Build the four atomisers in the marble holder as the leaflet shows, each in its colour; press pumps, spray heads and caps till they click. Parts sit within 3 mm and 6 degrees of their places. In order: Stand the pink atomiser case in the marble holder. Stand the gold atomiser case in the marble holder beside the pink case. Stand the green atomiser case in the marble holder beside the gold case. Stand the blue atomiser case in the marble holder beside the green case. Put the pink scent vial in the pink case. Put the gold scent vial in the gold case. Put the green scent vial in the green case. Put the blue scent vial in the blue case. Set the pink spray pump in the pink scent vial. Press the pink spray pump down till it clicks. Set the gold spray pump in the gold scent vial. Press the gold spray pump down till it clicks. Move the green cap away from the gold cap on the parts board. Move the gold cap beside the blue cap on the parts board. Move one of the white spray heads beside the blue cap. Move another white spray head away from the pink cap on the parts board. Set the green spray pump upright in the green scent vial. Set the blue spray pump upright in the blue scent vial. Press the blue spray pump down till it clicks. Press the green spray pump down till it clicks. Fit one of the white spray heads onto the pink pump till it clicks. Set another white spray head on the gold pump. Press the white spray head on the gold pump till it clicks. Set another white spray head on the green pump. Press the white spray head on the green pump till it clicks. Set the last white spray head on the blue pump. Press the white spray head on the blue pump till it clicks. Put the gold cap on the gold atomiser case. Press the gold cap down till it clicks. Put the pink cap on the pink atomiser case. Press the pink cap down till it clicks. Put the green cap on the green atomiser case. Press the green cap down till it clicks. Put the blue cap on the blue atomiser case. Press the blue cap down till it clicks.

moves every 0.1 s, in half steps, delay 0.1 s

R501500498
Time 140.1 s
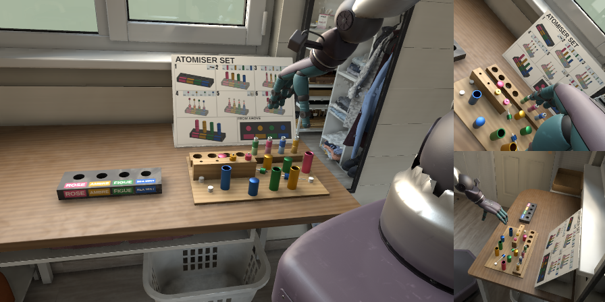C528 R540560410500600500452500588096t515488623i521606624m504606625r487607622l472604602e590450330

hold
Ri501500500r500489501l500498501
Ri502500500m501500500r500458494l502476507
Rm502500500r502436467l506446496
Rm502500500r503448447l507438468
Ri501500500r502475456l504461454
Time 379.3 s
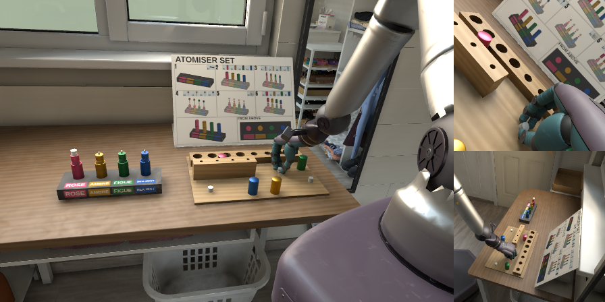C528 R547612438497600506452493587006t516535624i524557626m507555625r490540563l479539557e578482378

R456436490r500500497l500500498
R423430482r500500497l500500498
R395434476500498500500r500501498l500501498
R383442473i500496499r500501498
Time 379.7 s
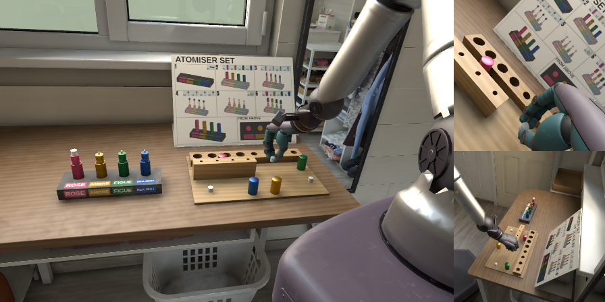C528 R536600436497600506452493587006t516535624i523557625m507555625r490540560l479540554e569472372

R378452469m499496498l500501499
R374458469500498500500t500507498r500501499l500501499
R372462468r499501499l500501499
R371466470
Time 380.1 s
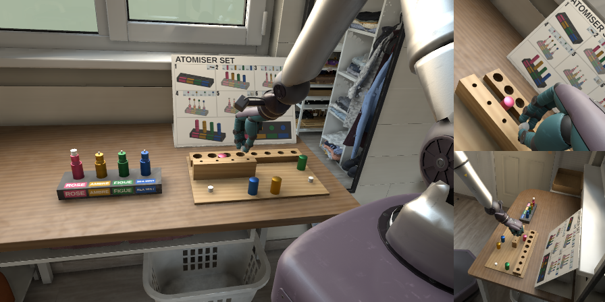C528 R513592430497600506451493587006t515535624i524556626m506555625r490541558l478541553e550466365

R371468470r500501499
R371472470500498500500
R371474470
R370476472
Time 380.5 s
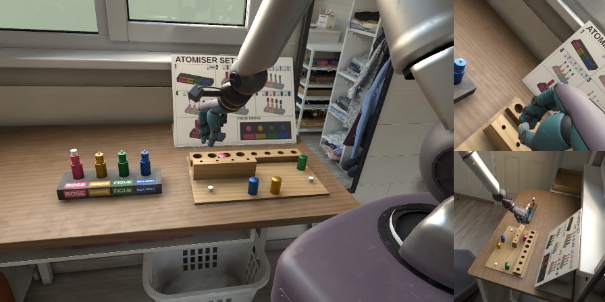C528 R489587425497600505450494586006t515535624i524556626m506555625r490542558l478541552e532465355

R371480470500498500500
R371482470
R369484469502498501500
R369484469502498501500
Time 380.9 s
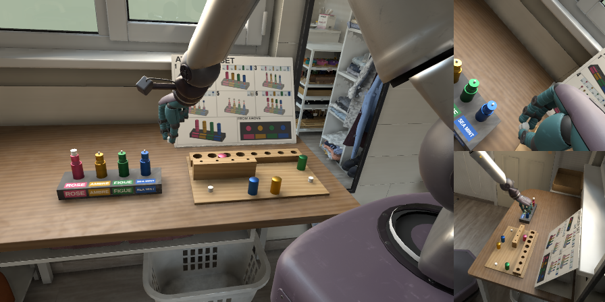C528 R466584420497600505449494586006t515535624i524556626m506555625r490542558l478541552e515469345

R369488469
R371494470
R375502472
R383510473502498501500
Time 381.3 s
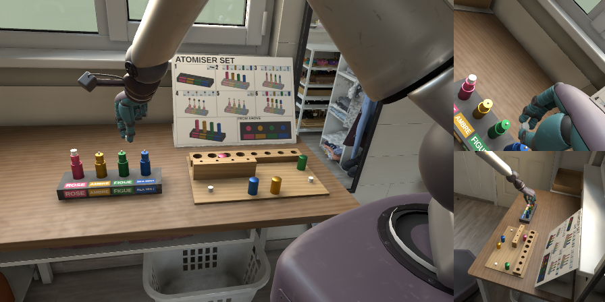C528 R442583415497600505449494586006t515535624i524556626m506555625r490542557l478541552e502477336

R416522479
R451528487
R483522495500500500500
R494510498
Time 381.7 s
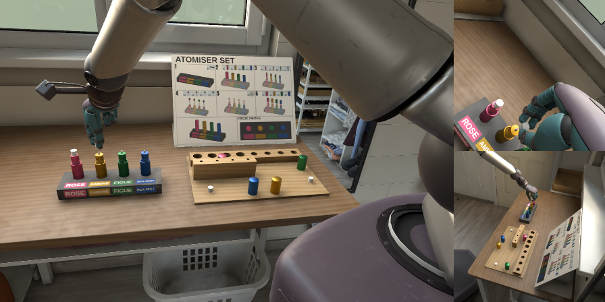C528 R430588412497600506448493585006t515535624i524556626m506555625r490542558l478541552e494485333

hold
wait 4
R504498500
R506498501
hold
